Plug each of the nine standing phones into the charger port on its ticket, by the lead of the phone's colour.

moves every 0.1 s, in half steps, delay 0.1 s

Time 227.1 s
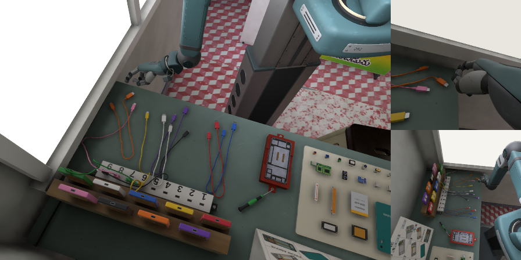C563 R466693389468589468418491557000t532570604i526610622m505540565e520563391

Rt485422521i490496502m501501507
Rt486441507i493497501m501501505
Rt491461497m500502504
hold
Rt498492498
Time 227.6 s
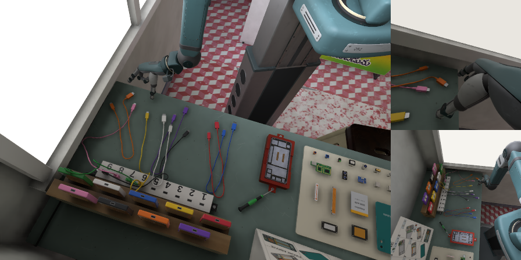C563 R466693389468589468418491557067t517493625i516606624m506543573e520563391

R497502501t499507500i500495501
R486508504t499511501i499488501
R477512508500500500500t500513501i500487501
R482508508t500509501i500491499
Ri500490489
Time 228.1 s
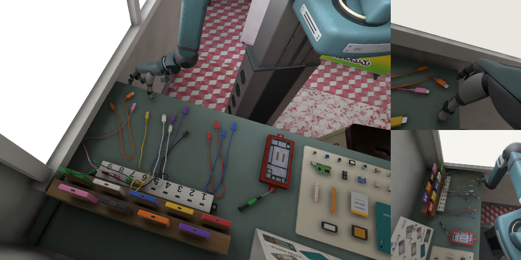C563 R462695390468590469419491557051t515501626i515591625m506543574e520565391

Ri500488483
Rt500500497i501490484
R500500500500500500500t500504494i501491492
Rt500509487i501490498
Rt500511483i500494499
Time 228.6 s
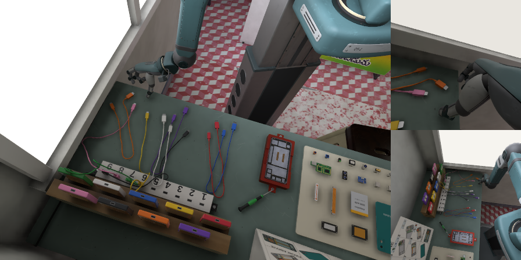C563 R462695390468590469419491557037t516507622i516575608m506543574e520566391

Rt501510487i501494500
Rt501509493
Rt501510498
Rt500502499i500498499
Rt500504498i501493497m500500498
